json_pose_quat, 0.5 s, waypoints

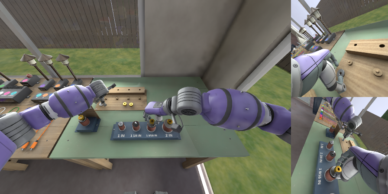R 378 -33 105, 0 0 -100, 50 86 1, 18, tips 15 30 124, 24 64 125, 6 63 126, -10 43 56. L 555 296 18, 0 0 -100, -57 -82 0, 22, tips 16 -21 106, 17 -72 108, 6 -44 74, -10 -40 66. Base. Head 0 48. Camera 151 0 528, 67 0 -74, 0 -100 0
{"right": {"position": [0.378, -0.033, 0.105], "rotation": [0.001, 0.261, 0.965, 0.003], "gripper": 0.018, "thumb": [0.015, 0.030, 0.124], "index": [0.024, 0.064, 0.125], "middle": [0.006, 0.063, 0.126], "ring": [-0.010, 0.043, 0.056]}, "left": {"position": [0.555, 0.296, 0.018], "rotation": [0.002, -0.954, 0.300, -0.001], "gripper": 0.022, "thumb": [0.016, -0.021, 0.106], "index": [0.017, -0.072, 0.108], "middle": [0.006, -0.044, 0.074], "ring": [-0.010, -0.040, 0.066]}, "base": [0.000, 0.000, 0.000], "head": [-0.001, 0.837]}

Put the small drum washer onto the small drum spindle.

{"right": {"position": [0.378, -0.033, 0.101], "gripper": 0.004, "thumb": [0.015, 0.034, 0.123], "index": [0.023, 0.061, 0.124], "middle": [0.006, 0.060, 0.125], "ring": [-0.010, 0.042, 0.058]}, "left": {"position": [0.555, 0.295, 0.007], "gripper": 0.023}}
